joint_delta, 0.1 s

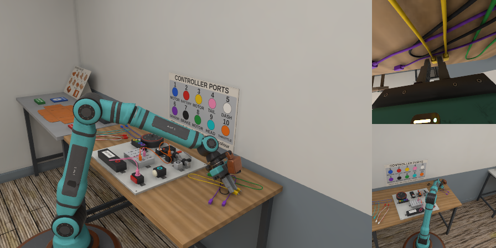R joints 45 10 104 -43 42 70, 537 -621 21, 2 -67 -74, 100 3 0, 19. Base. Camera -463 -1189 725, 72 61 -33, 66 -75 3

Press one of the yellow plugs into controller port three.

R501502500498497501500 B500500500
